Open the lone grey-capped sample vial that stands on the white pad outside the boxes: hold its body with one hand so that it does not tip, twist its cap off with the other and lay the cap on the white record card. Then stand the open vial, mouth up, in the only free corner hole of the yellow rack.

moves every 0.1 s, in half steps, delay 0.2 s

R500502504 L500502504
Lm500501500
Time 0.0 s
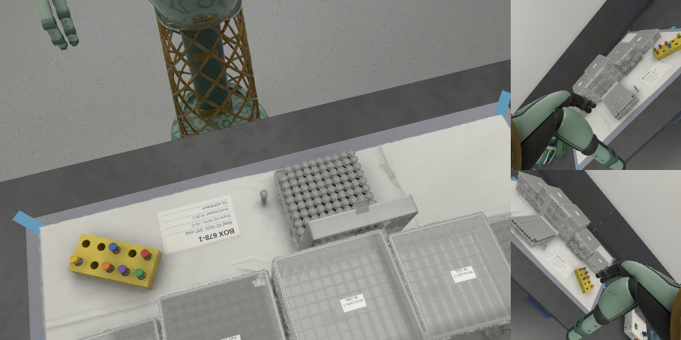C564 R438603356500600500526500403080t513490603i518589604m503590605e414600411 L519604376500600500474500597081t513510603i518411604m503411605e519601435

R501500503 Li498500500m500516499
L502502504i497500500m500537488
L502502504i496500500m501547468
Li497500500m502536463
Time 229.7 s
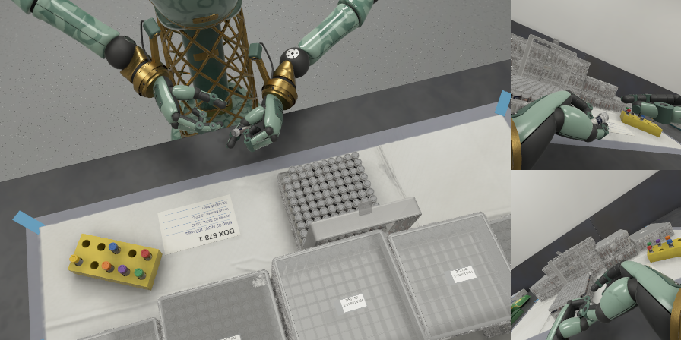C564 R483652348597521492492500400015t513520605i513559605m505537562e401617396 L489665340417529452458526587000t518464602i518465554m505468551e551653423

R502510492497474501500i500495500
R501510491497468501500t500505500i500495500
R498510492497472501500t500505500i500495500
R498510492497480501500t500505500i500495500
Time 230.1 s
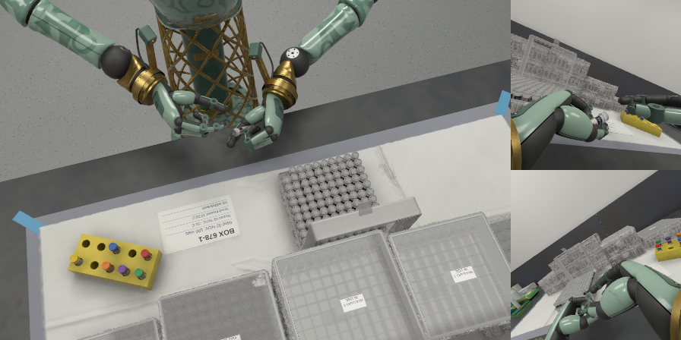C564 R484653347598521503504499400008t513525605i513554605m505536562e397624394 L489665341417529452458526587000t518464602i518465554m505468551e551653423

R502508497497482501500t500503499i500496499
R500506493496484502500t500501500i500499500
R497510486496478502500t500507498i501493498
R498512487497470501500t502517493i503484493m500500498
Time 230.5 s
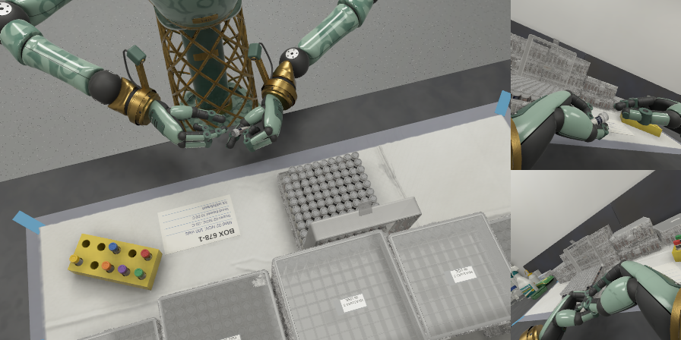C564 R484655345595522521522498402000t513530605i513549605m505537562e391644390 L489665340417530452458526587000t518464602i518465554m505468551e551653423

R500512488499466497500t500499500i500501500m500500499
R503510490498466499500t500501500i500499500
R504510493496470500500t500499500i500501500m500500499
R505508496496474500500t501506498i501494498m500500498
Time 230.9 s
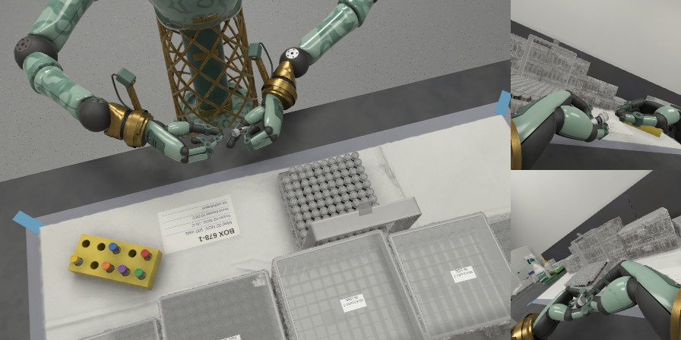C564 R482658342589523539541497409000t513535603i514544604m506537561e398659387 L489665340418530452458526587000t518464602i518465554m505468551e551653423

R507506500497480501500t501514494i502487494m500500497
R510504503499488502500t502516493i503484493
R509502508500494500500t501508497i501493497m500500497
R510502511t501498501i500502501
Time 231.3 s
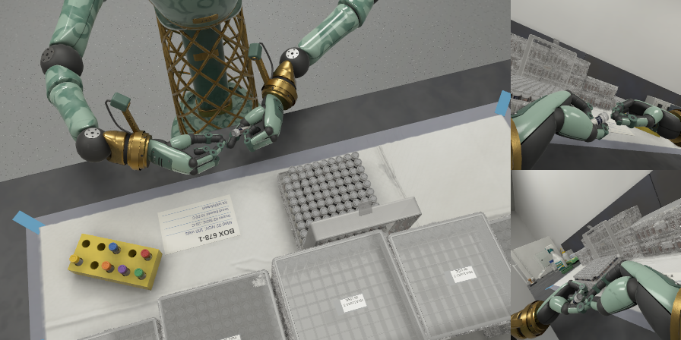C564 R483660340580524555558495419000t513535603i514543604m506537559e409660384 L489665340417529452458526587000t518464602i518465554m505468551e551653423

R508502510t500495502i499505502m500500502
R507500509t500495501
hold
Rt500499500m500500502
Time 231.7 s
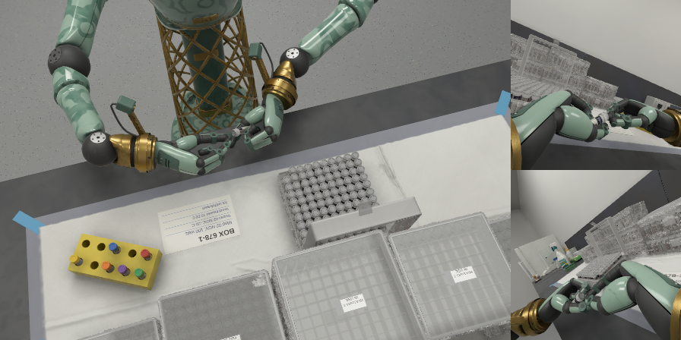C564 R485661341578524558560495420000t513534604i514545605m506537557e412660383 L489665341417529452458526587000t518464602i518465554m505468551e551653423

Rm500500502
hold
Rm500500502
Ri500499500
R500500507
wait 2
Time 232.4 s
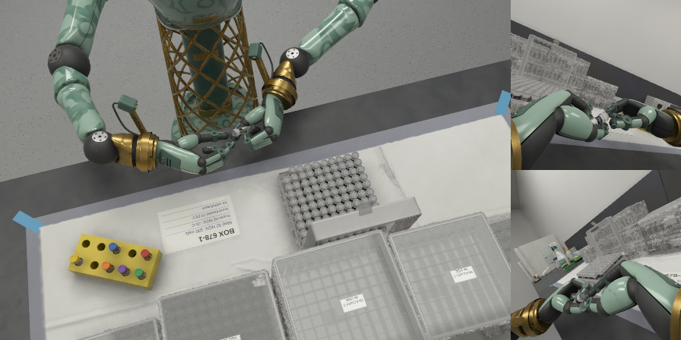C564 R486661341578524558560495420000t513531604i513548606m506536562e412660383 L489665341417529452458526587000t518464602i518465554m505468551e551653423

R504500509
R507498511499500502500
R505496510
R504494509
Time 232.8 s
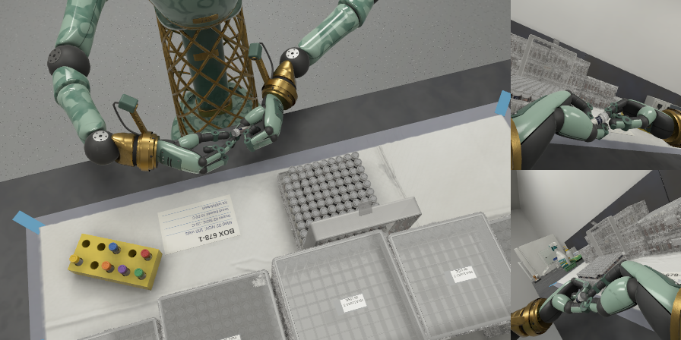C564 R486661342578524558560495420000t513531604i513547606m506536562e412660383 L489665341417529452458526587000t518464602i518465554m505468551e551653423

R504492509
R504490509
R505492510t500501500i500499499
R507492511
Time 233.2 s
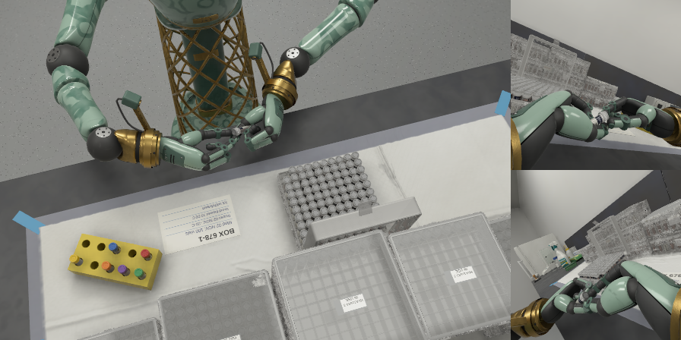C564 R487660342578525558560495420000t513531604i513548606m506536562e411659383 L489665341417529452458526587000t518464602i518465554m505468551e551653423

R507492511
R507492511t502502500i501496499
R505492510
R504494509t502508498i501492498m500500499
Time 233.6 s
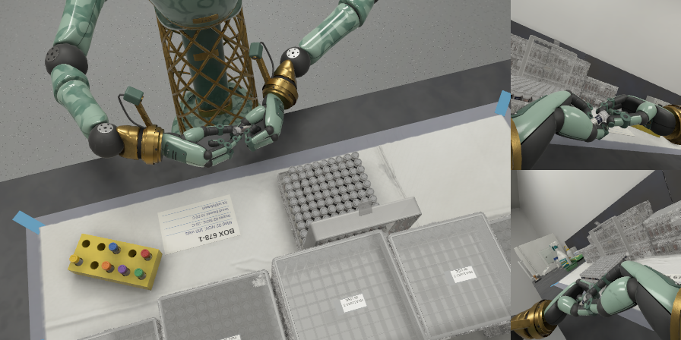C564 R488659343578525558560495420002t511529605i513551606m506537563e411659383 L489665341417529452458526587000t518464602i518465554m505468551e551653423

R502498508t501511497i501492497m500500497
Rt500504499i500497499e513508498
R500500504m500500497
Rm500500497
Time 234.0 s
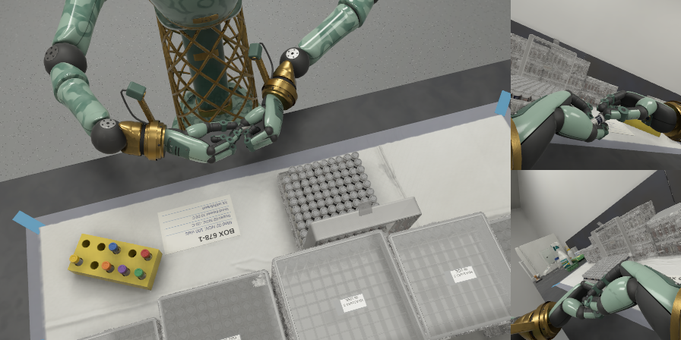C564 R489657345578524558560495420000t513534604i514544604m506537561e411658383 L489666341417529452458526587000t518464602i518465554m505468551e551653423

hold
R498496503t500498500i500503501m499500500
R496494502t500493500i499508501m500500502
R495494501498498499500t500490501i499511501m500500502
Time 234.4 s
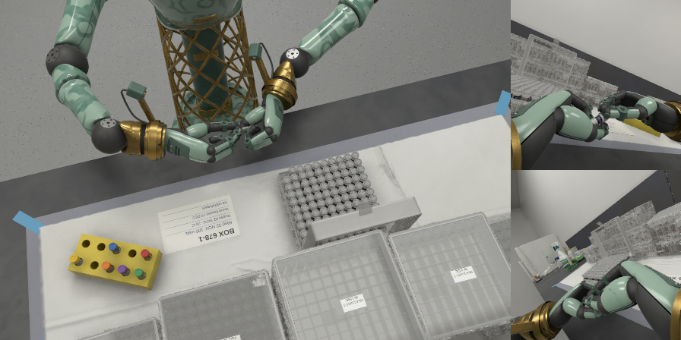C564 R490658345578524558560495420000t513534604i514543604m506537558e411659383 L489666340417529452458526587000t518464602i518465554m505468551e551653423

R493496500495496497500m500500502
R494500499487494495500m500500502
R494504499482492491500
R494506499480490490500m500500502
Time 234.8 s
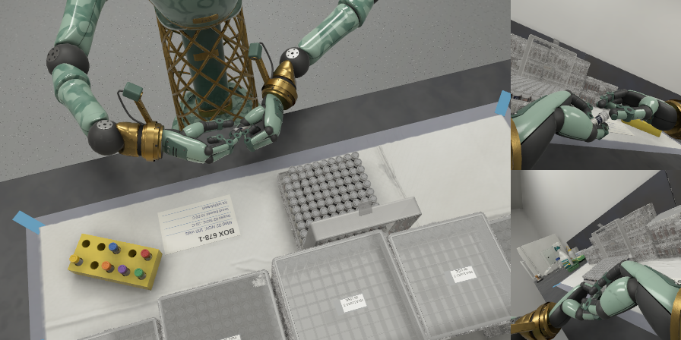C564 R488657344577525558561493421006t513526605i513553605m505537560e412659383 L489665341417529452458526587000t518464602i518465554m505468551e551653423

R494506499482490491500
R496504500485492493500
R496502502487494495500
hold
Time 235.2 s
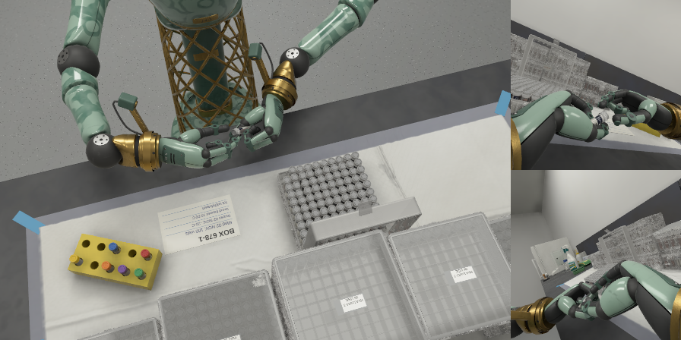C564 R487658342575528560566478428009t513524605i513555605m505537562e418659382 L489665340417529452458526587000t518464602i518465554m505468551e551653423

hold
hold
hold
hold
R498500511
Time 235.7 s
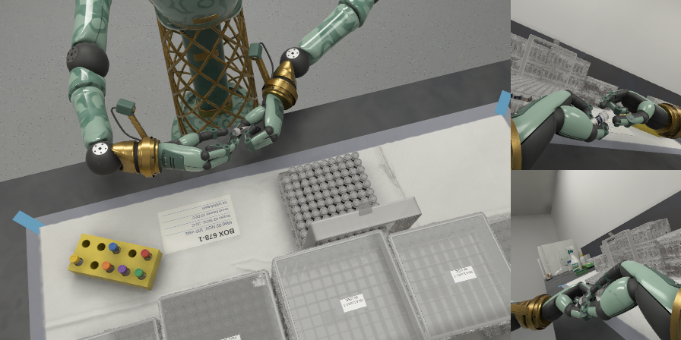C564 R487658341574529560567473431009t513524605i513555605m505537562e421657382 L489665341417529452458526587000t518464602i518465554m505468551e551653423

R497500512
hold
hold
R499500509
hold
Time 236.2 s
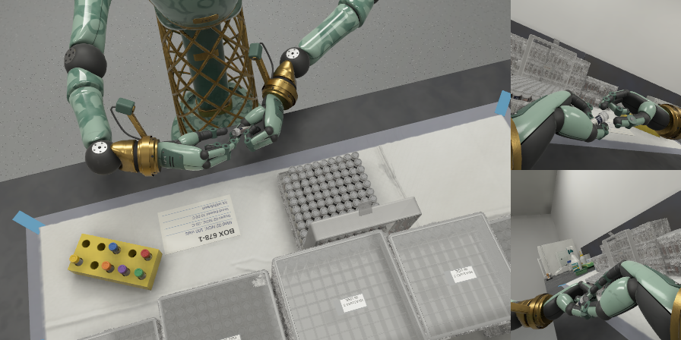C564 R486658341574529560567473431009t513524605i513555605m505537562e420658382 L489665341417529452458526587000t518464602i518465554m505468551e551653423

R503500511495498501500
R509500517486496503500
R510500518485494502500
R510502515489494498500
R506504513495496497500
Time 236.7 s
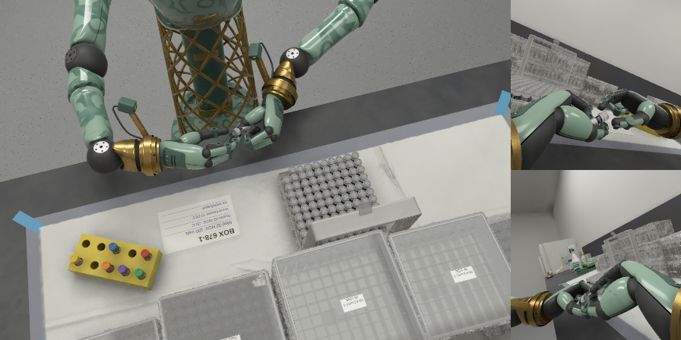C564 R487659342573533560568471433009t513524605i513555605m505537562e421658382 L489665340417529452458526587000t518464602i518465554m505468551e551653423

R502502513
R498500511498500499500
hold
hold
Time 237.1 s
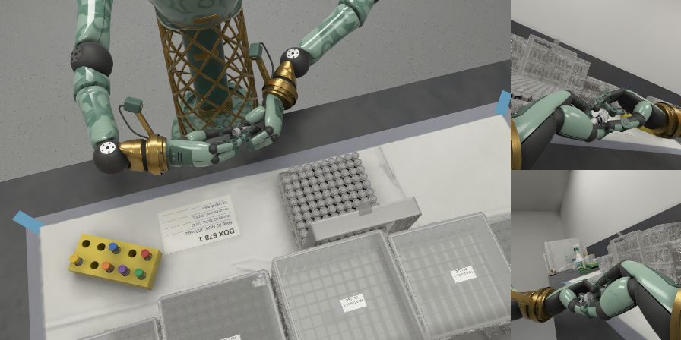C564 R489660343571535561570466437009t513524605i513555605m505537562e423657382 L489665341417529452458526587000t518464602i518465554m505468551e551653423

hold
R499500509493494496500t500507500i500495500
R500498512491492492500
R501498517i500495500
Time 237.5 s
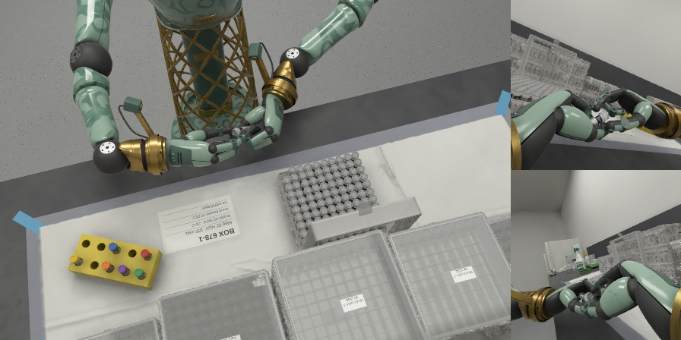C564 R489660343571535560570465438009t513524605i513555605m505537562e423657382 L489665341417529452458526587000t518464602i518465554m505468551e551653423

Rt499502499i500495500
Rt500504499i500498500
Rt500508498i501494498m500500499
Rt501513496i502491496m500500497
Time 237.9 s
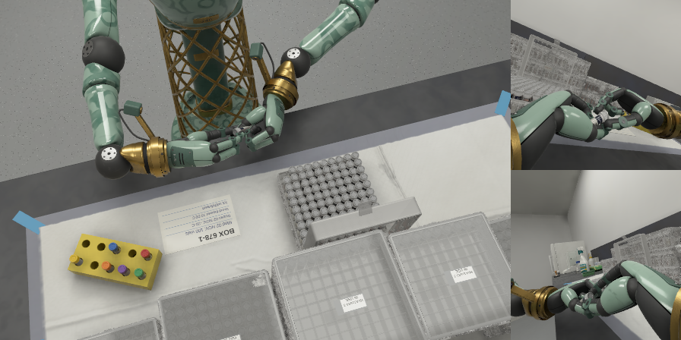C564 R489660344570535562571461441003t513528605i513550606m505537562e430654382 L489665341417529452458526587000t518464602i518465554m505468551e551653423

Rt501513496i502490496
Rt501514495i502489496m500500497
Rm500500497
Ri502488496
Rt500509497i501492497m500500497
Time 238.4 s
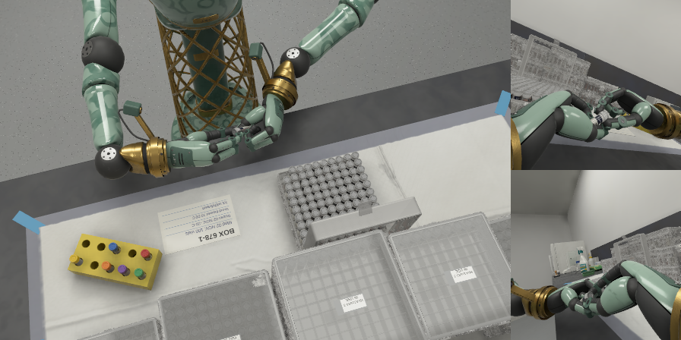C564 R489660344570535562571461441001t513529605i514549605m505537559e430654382 L489665341417529452458526587000t518464602i518465554m505468551e551653423

Rt500506498i500495498
Rm500500498
hold
hold
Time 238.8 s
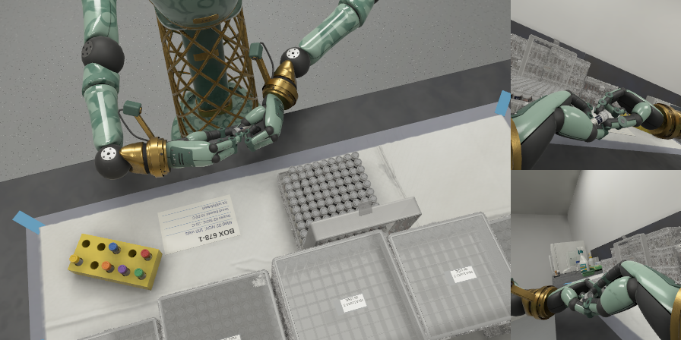C564 R489660344570535562571461441002t513529605i513550605m506537555e430654382 L489665341417529452458526587000t518464602i518465554m505468551e551653423

R496498511e511494502
Re513492501
hold
hold
hold
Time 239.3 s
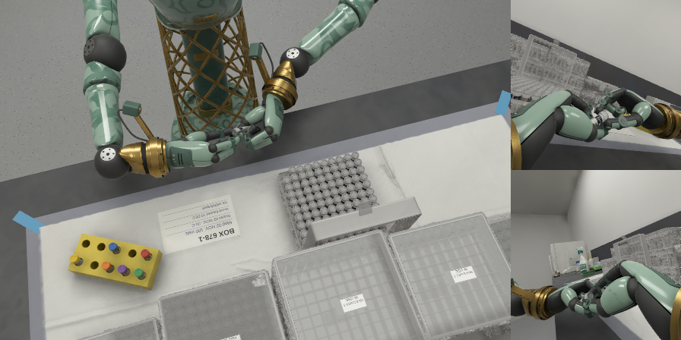C564 R489660343570535562571461441002t513529605i513550605m506537555e431652383 L489665341417529452458526587000t518464602i518465554m505468551e551653423

hold
Lt496490496i499500499m500498504
Lt489512501i498500498m500497506
Lt490514501i497501496m500497506
Rt502508498 Lt493514501i498503495m500497505
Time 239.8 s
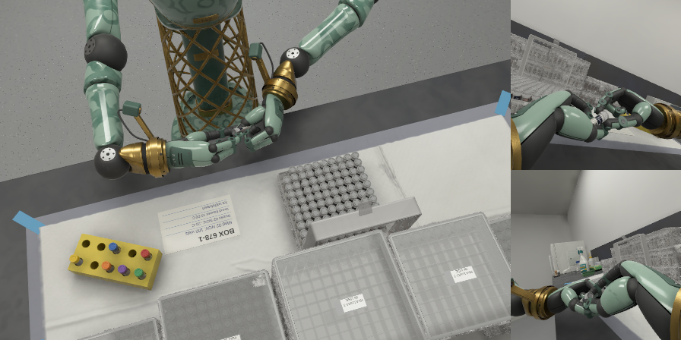C564 R489660343570535562571461441001t512529605i513550605m506537555e431652383 L489665340417529452458526587000t515466602i517463554m505466554e551653423

Rt502507499 Lt497510500i499503496m499500500
Lt500504499i502503499m500502497
Rt500506498 Lt500502499i503501503
R497498512 Li503499506
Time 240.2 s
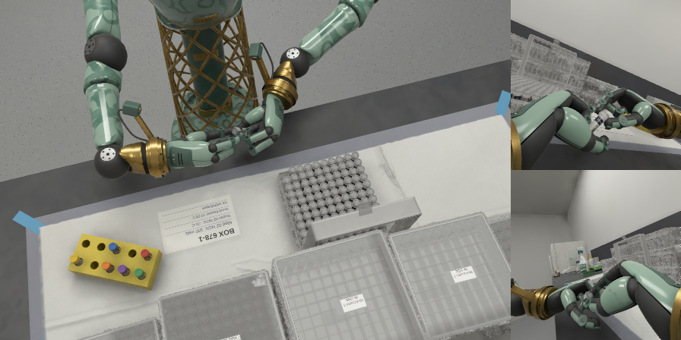C564 R489660343570535562571461441001t514529605i513550605m506537555e431652383 L489665341417529452458526587002t508480603i515466550m504464557e551653423

Lt500501500i503498506
Li501496505
Li500495503
Li498495500
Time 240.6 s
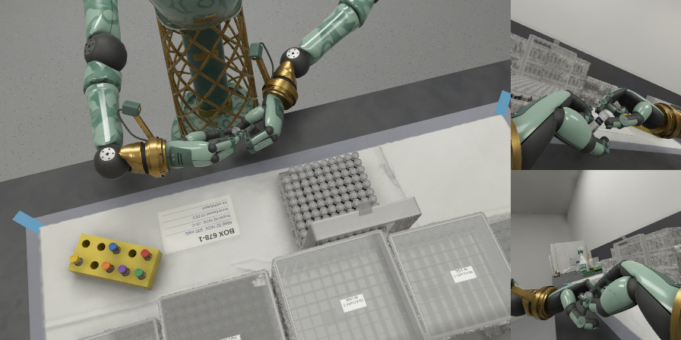C564 R489659343570535562571461441001t514529605i513550605m506537555e431652383 L489665341417529452458526587002t508481602i519466555m505466554e551653423

Li498499497
Lt503506500i498502497
Lt505511501i499504498
Lt504510501
